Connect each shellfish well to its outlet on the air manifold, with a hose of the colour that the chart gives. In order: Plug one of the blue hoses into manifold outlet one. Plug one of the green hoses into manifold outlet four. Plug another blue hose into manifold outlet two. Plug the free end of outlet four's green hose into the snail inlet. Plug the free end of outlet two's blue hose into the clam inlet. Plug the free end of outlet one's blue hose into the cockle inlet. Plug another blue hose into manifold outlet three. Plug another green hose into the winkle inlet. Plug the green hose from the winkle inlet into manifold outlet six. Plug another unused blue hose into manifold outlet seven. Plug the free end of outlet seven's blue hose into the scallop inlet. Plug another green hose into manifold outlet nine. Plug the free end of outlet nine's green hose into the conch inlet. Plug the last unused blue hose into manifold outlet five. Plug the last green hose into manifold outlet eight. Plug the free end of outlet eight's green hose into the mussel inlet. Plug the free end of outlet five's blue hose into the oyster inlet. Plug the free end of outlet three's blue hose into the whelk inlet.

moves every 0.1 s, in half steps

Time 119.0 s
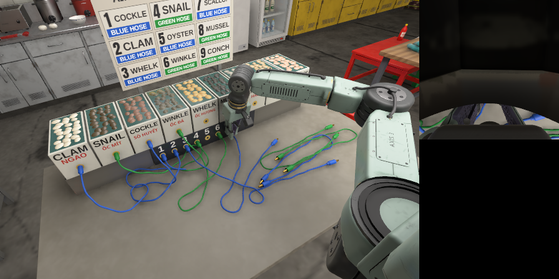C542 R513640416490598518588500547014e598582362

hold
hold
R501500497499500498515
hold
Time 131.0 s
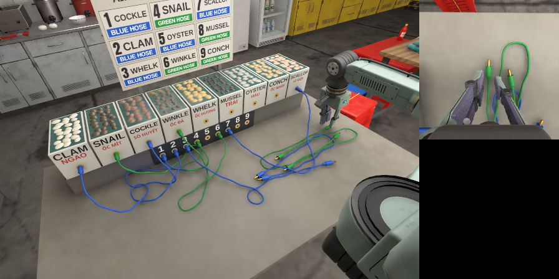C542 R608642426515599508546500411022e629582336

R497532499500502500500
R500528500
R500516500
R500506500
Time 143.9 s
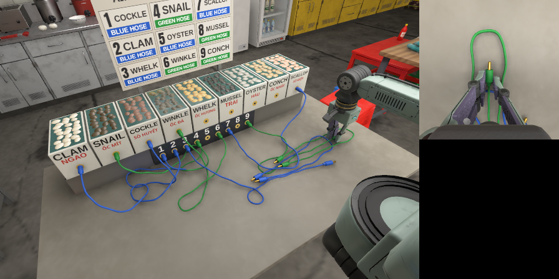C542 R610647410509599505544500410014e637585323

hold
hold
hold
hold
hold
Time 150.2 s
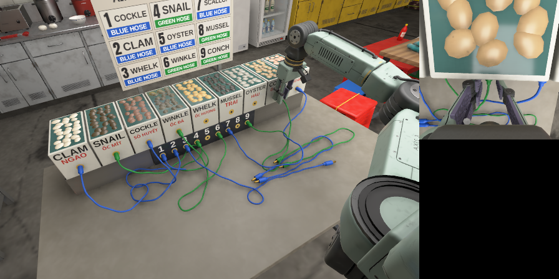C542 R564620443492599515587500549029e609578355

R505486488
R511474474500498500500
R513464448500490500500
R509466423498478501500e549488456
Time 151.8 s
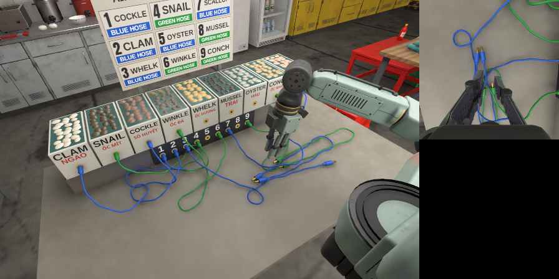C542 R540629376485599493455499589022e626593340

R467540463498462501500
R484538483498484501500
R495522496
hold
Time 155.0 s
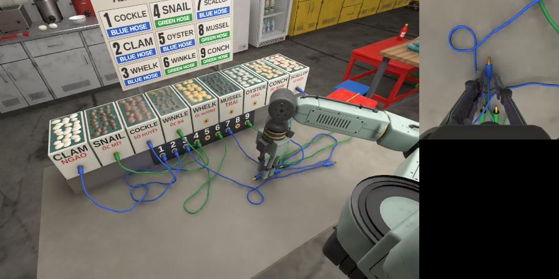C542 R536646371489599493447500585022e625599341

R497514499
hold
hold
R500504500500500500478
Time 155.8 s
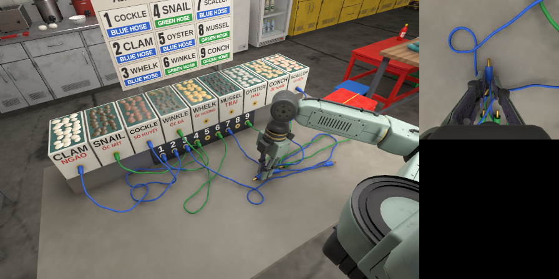C542 R536647370486599491447501585015e626601340

hold
hold
hold
hold
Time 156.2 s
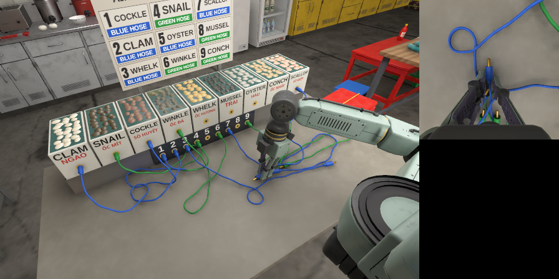C542 R535647370486599491447501585014e626601340

R498490501
R498474501
R499458498e501474502
R499452498501500502500e501470502
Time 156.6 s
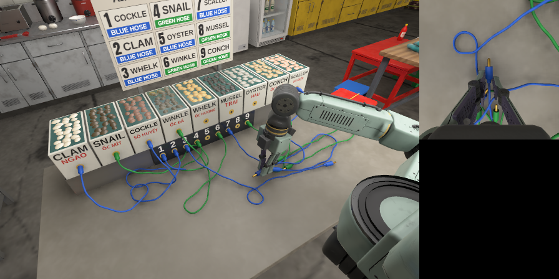C542 R535641370486599491447500585014e626599341

R499458498
R500470500
R500484500
hold
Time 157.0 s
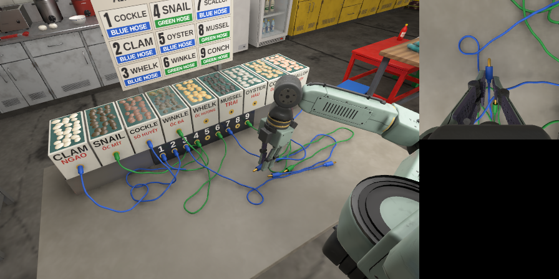C542 R535635370485598491447500585014e625595341

hold
hold
R492492506500512500500
R484484513498528501500
R471486522498548501500
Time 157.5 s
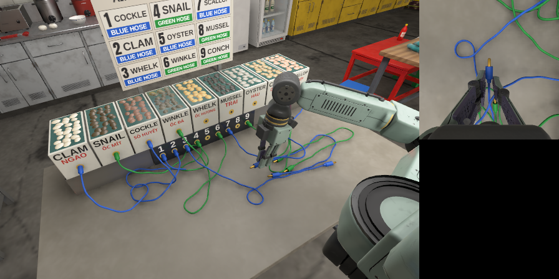C542 R533633372484598493459500591014e625594342

R461494530499566503500e484474517
R455498535501578502500
R451498540501586502500
R449500541502588504500
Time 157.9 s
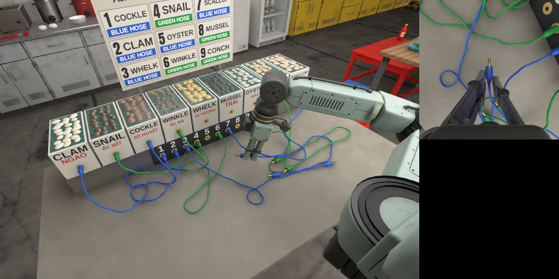C542 R523633380482598503516500599014e619588348

R449500541502588504500e465470532
R452500537502586504500e459464533
R450500538502586504500e451464535
R448506539504578503500
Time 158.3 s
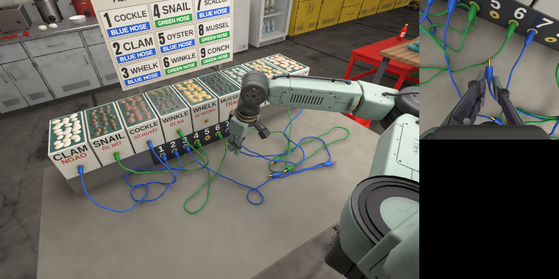C542 R512633388485598514570500571014e610582355

R446512540504564503500
R442522535503546501500
R441530534501530502500
R449528527501514502500
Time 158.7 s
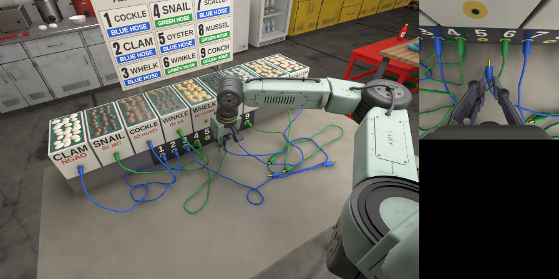C542 R500638395490598519588500547014e596581363

R461524521e463506520
R480512509
R492504502500500500500
hold
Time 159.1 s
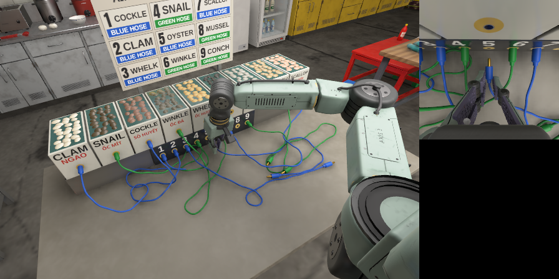C542 R496640397490598520589500546014e591581366

hold
hold
R495500512503500501500
R489500522
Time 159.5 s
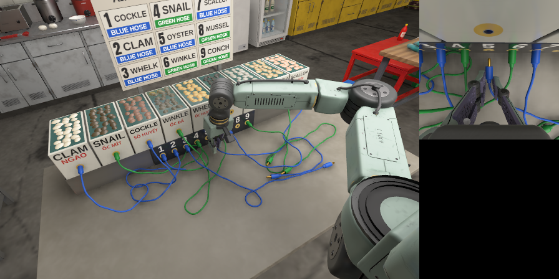C542 R496640399490597520589500546014e591581366

R485500524
R487500523
R491500521
R492500518
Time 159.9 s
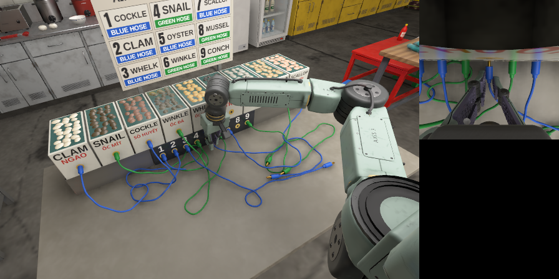C542 R493640403490597520588500547014e587582367

R490500519503500501500
R492500518
R493500517
hold
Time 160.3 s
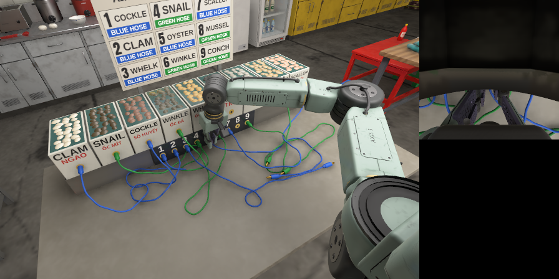C542 R492640405490597520588500547014e585583368

hold
hold
R501500502
R504500498
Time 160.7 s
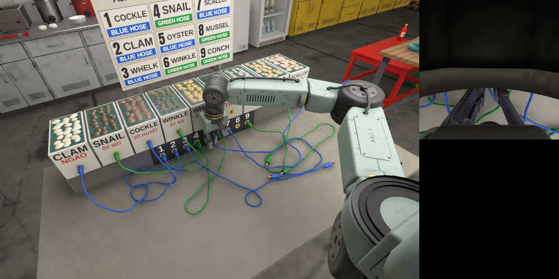C542 R492641405489597521588500547014e586583368

R503500496
hold
hold
R504500498498500501515
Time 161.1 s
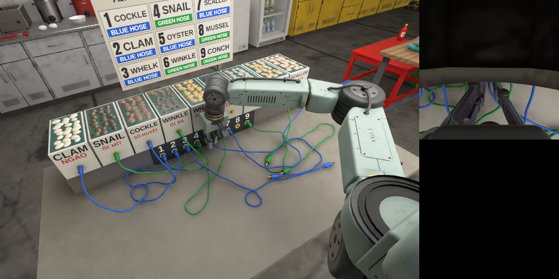C542 R492641405489597521588500547014e586583368

hold
hold
hold
hold
hold
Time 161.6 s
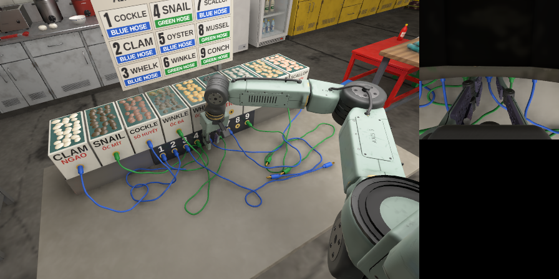C542 R493641404489597521588500547029e587583368

R503492494e501484497
R508480482e511480494
R523464467500490500500
R540454456499474498500
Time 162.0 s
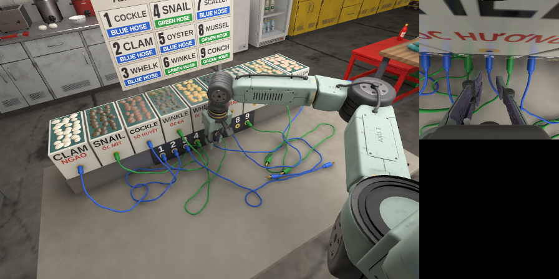C542 R496635400488597520586500551029e590580366

R558458460499450498500
R570474470499426498500e579512460
R576490480496410497500e575524458
R577496486496404497500e563532462
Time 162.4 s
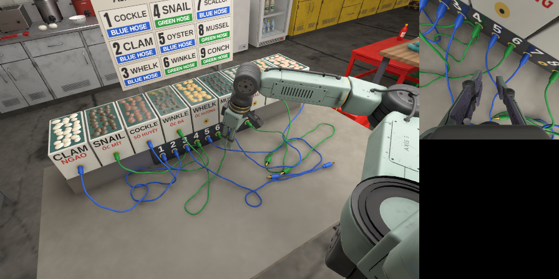C542 R510630394481598511547500588029e605582358

R575498492498402496500e553536467
R575500492498402496500e543530470
R575502492500404496500e532528476
R575502492500404496500e527524479
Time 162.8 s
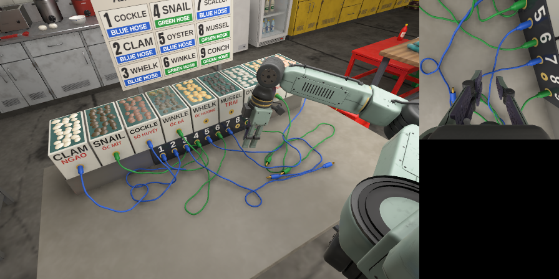C542 R526630392480598497480499598029e615589352

R573500493500406496500e522518482
R573500493500408496500e520508482
R567506494501416497500e521482480
R560516493501426497500e519482481
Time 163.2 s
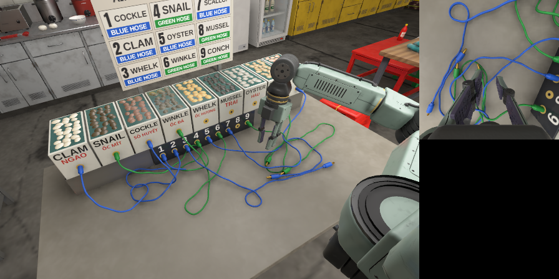C542 R541631391488598487425499566029e620590348

R543522495501446497500e515502485
R524530498499468498500e508514494
R509526500500486500500
R502514499
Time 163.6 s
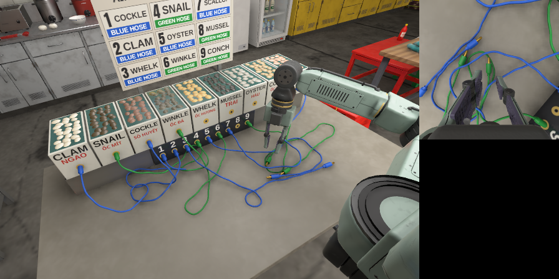C542 R546636390491598485413500549029e622591346

hold
hold
R498516496508500494489
R497532495517500489500
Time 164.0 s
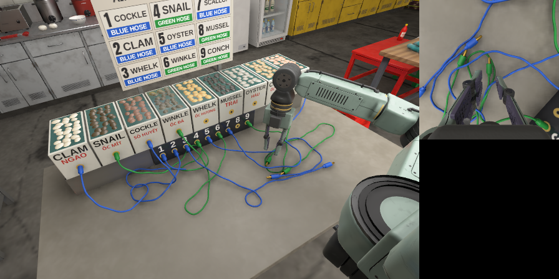C542 R545638390494599489413500549026e622591345

R497538495517502489500
R498536496514502492500
R499532498
R499528498504500498500
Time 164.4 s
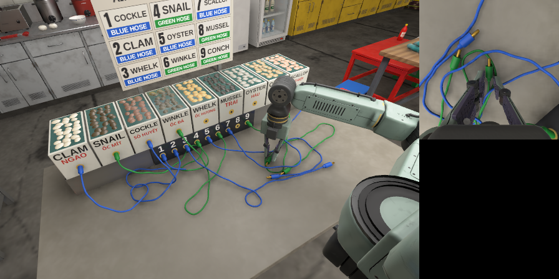C542 R545646389498600497413500550018e623593344

R500516500
hold
hold
R500502500500500500482
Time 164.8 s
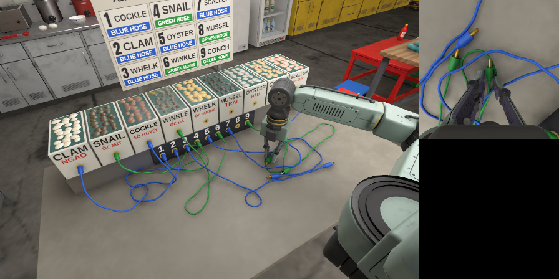C542 R545647389499600497413500550018e623594344

hold
hold
hold
hold
